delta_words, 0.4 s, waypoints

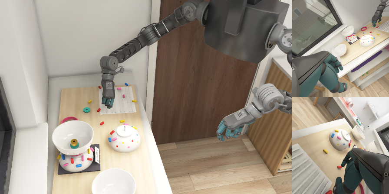R -162 1094 1277, -27 96 2, 27 10 -96, 21, tips 17 21 107, 17 71 108, 6 43 74, -10 40 66. L 360 870 852, 0 100 0, 98 0 20, 40, tips 15 -19 125, 23 -74 125, 6 -74 125, -10 -40 66. Base. Camera 1183, 3 63 78, 100 -4 0

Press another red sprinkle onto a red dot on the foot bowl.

R left 50 down 27 away 30 tipnear 5 cw 23 tipright 11 open 1t500499500i500500500m500500500r500501500 L near 1 tipaway 0 close 1t500500499i501500500m500500501r500501500 B500500500
